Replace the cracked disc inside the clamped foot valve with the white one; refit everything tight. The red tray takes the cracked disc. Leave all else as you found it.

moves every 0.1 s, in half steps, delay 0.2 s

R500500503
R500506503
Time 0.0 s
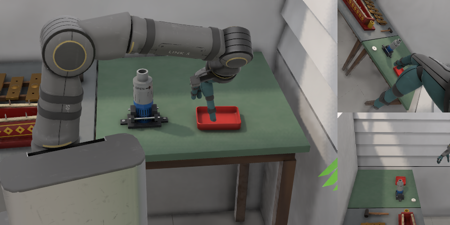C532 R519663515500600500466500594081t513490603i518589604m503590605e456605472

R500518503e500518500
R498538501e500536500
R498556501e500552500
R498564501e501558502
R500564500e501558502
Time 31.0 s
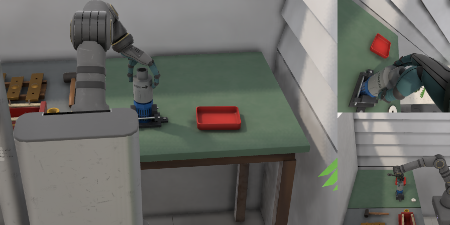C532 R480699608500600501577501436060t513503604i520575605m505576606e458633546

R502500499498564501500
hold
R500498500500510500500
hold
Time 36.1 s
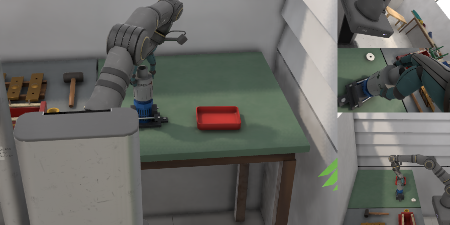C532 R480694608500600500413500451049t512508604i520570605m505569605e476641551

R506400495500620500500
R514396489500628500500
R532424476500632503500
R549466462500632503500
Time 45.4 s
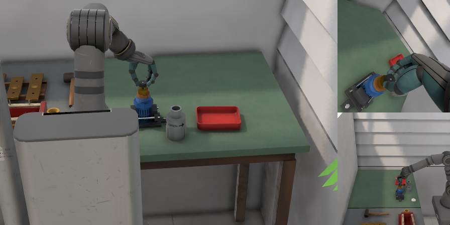C532 R480700608499600499581501559015t514525604i520552605m505553605e458621521

R502500499503400500500
R503500500503412500500t500527488m499484493
R503500500503416500500
R504500499500418500500
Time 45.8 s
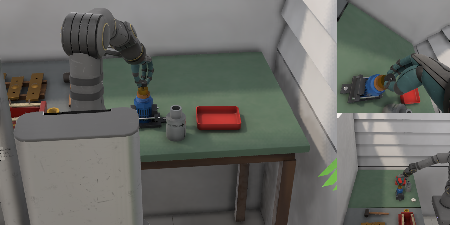C532 R480700608500600499535501593015t514526604i520552605m504554605e457620514

R504498502501418502500
R504498502501414502500
R503498503500396503500
R503498503500374503500
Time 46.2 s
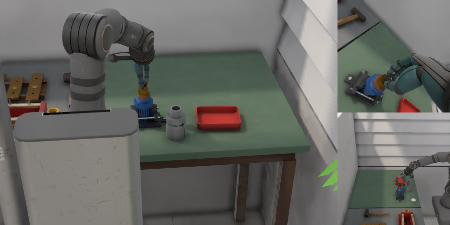C532 R480700608501600499497501600014t514526604i521553605m503554605e459620515

R501498504501356504500
R501498504501346504500e578544591
R500498503501342504500
R500498503500342503500
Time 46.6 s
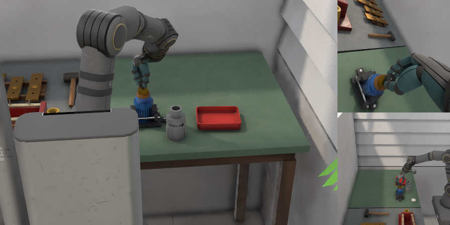C532 R480700608502600500424502565015t513526604i520552605m503553605e468624526

R500498503498342504500t499527488i497486494
R501498502498346504500
R501498502497358503500
R500498503497378503500
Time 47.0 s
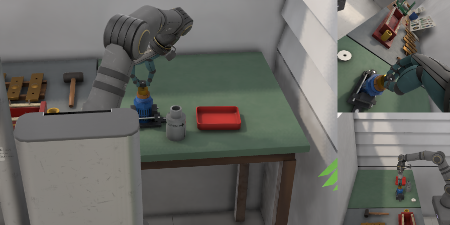C532 R480699608501600501401501485015t512525604i520552605m503553605e478634541

R498498501498416501500
hold
R498498501498482501500
hold
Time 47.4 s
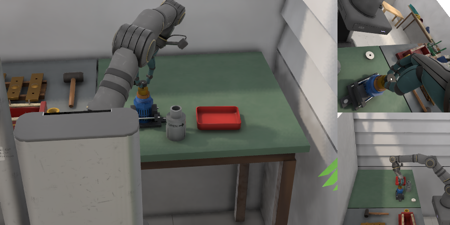C532 R481699608501600501417501443015t512525604i520552605m503553605e479643550

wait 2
R497500503498502501500t500516495i499492498m501490496
R497500503500504500500t500502500i500499500m500499500
R497500503500506500500t500499500i500501500m500501500
R498500501500512500500t500499500i499502500m500502500
